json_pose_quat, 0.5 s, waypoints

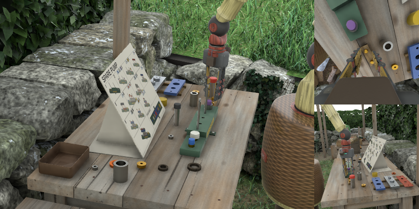R 345 -302 65, 0 -1 -100, 76 -65 0, 36. Base. Camera 751 1636 804, -9 -92 -38, -100 8 5
{"arm": {"position": [0.345, -0.302, 0.065], "rotation": [0.002, 0.907, 0.420, -0.001], "gripper": 0.036}, "base": [0.000, 0.000, 0.000]}

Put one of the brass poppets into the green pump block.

{"arm": {"position": [0.345, -0.301, 0.039], "rotation": [0.001, 0.908, 0.418, -0.002]}}
